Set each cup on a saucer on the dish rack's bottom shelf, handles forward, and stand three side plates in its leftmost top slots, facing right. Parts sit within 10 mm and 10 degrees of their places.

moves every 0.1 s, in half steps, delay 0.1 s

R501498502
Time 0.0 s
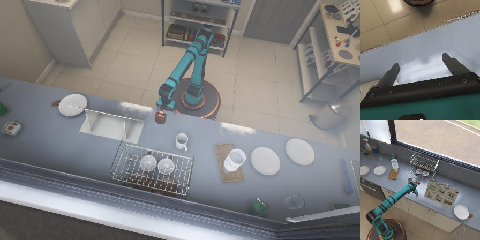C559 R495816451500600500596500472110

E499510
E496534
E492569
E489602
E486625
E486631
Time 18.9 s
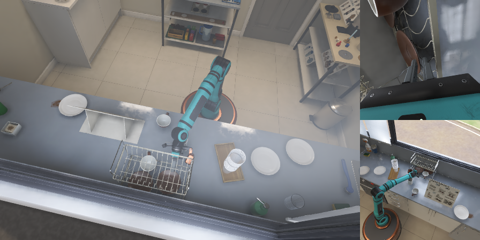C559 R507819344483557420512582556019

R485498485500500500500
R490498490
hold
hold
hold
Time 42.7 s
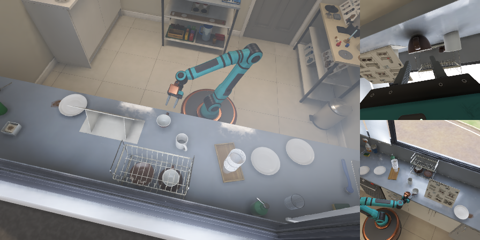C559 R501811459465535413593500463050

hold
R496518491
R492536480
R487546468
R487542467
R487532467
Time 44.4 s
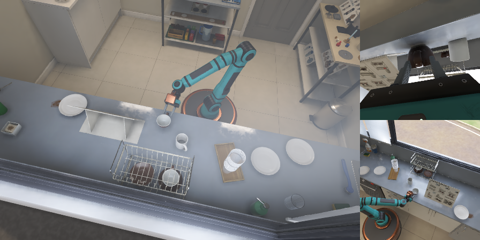C559 R497822448465535413593500463038

hold
hold
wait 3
R502472499
R500448494
R489424472500496500500
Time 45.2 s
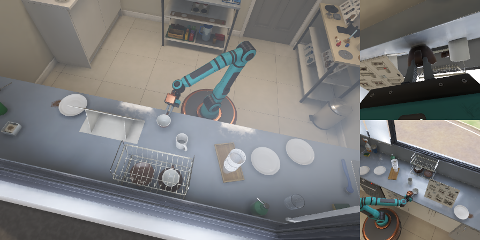C559 R496821448465535413593500463016

R478418444498494501500
R462432412496492501500
R453448390496490501500
R448460379496490501500
R447466372498488501500
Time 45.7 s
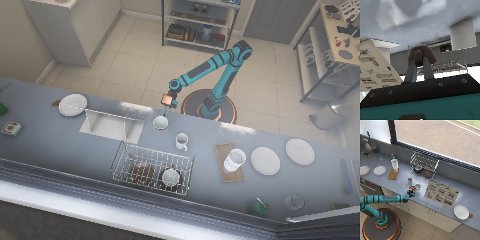C559 R490808434469536412594500467016

R447468370498488501500
R447468370498488501500
R447468370496488501500
R449470369496490501500
R452474370496490501500
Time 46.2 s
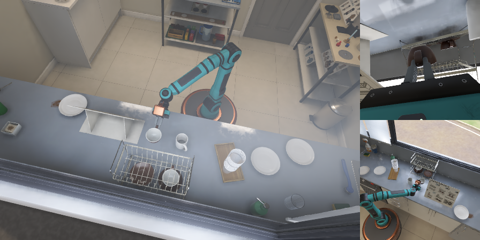C559 R480803410475536410596500474016

R457480373498492501500
R462486378498494500500
R467492384
R473498387496498501500
R476502391
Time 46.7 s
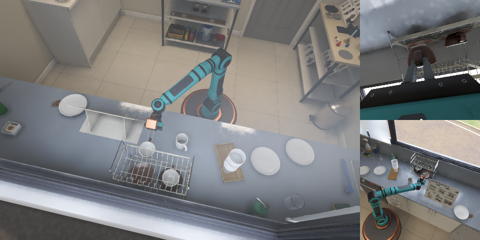C559 R470800382480536409598500479016

R481506402
R484506417
R491502447
hold
R502496491
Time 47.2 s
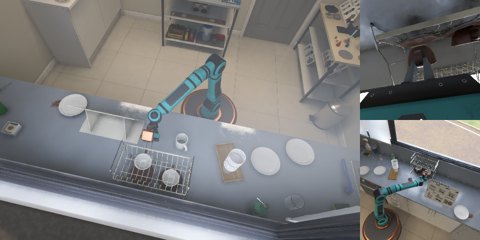C559 R466802365480535408598500479016

R504494499
hold
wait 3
R504492501
hold
hold
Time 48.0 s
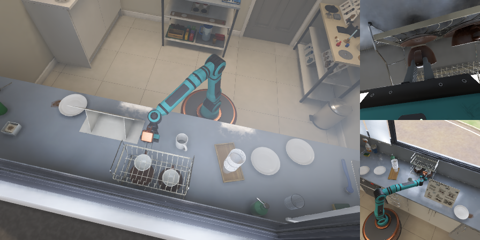C559 R466802364481535408598500479016

hold
hold
R499506484
R495516468
R492528453498498500500
R491530449
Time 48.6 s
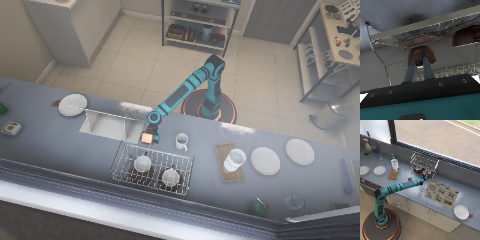C559 R466803361481535408598500479016

R493528457
R495524464
R499520478
R500514488
R502508498
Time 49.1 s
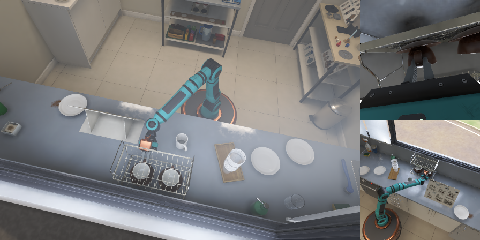C559 R464809353481535408598500480016

R502502502500500500524
hold
hold
hold
hold
hold
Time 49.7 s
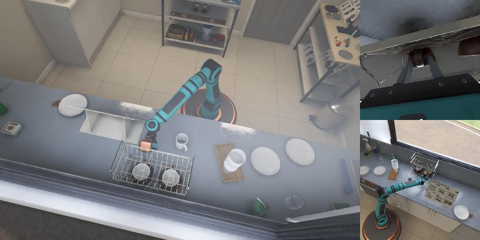C559 R464810353481535408598500480040

R507486523
R512474551500500502480
R517456584
R518440609
R503426622503500505500
R488412629504500509500
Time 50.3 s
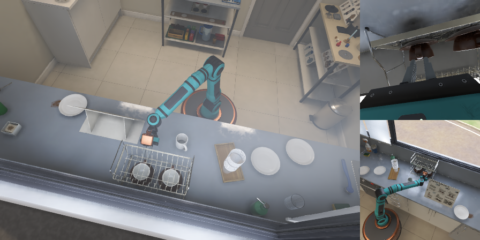C559 R466807361481535408598500480020

R474402630507500515500
R469396629507500515500
R467394629508502517500
R465394630508502517500
R463394630508502517500
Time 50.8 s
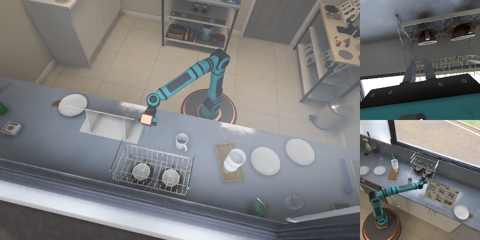C559 R462787389478536409598509480020

R462396631508500517500
R460396631508500517500
R456400632510500518500
R450406635510502520500
R442412636513502522500
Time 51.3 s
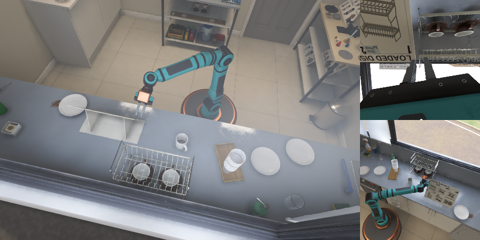C559 R454769412474538411596520481020

R434420638513502522500
R426428637515500523500
R417438637517500525500
R410448636518500527500
R401460634520500529500
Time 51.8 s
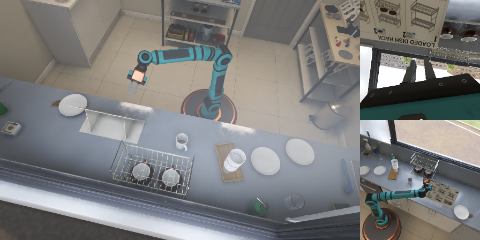C559 R440751442467542415591538483020

R393474633521500529500
R388484628521500531500
R382496625523500531500
R377508620525500533500
R371518614526500533500
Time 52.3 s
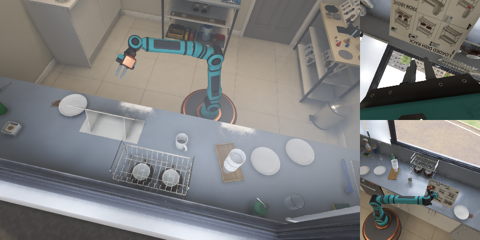C559 R419746468459546421582557490020

R368532607525500532500
R364544597526500532500
R365562585525500531500
R366576572526500530500
R372592553525500527500
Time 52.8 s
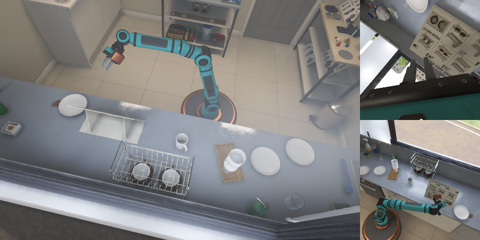C559 R392753489449549429567574503020

R376604536526500526500
R385618517523500523500
R394626500523500521500
R402634488519500515500
R409636476519500514500
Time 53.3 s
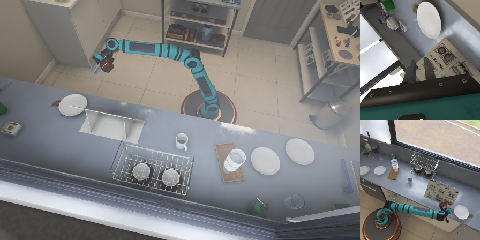C559 R367774496441551437554583517020

R413638470517500513500
R416638467516500513500
R420634468516500512500
R425626471516502513500
R437606477513502510500
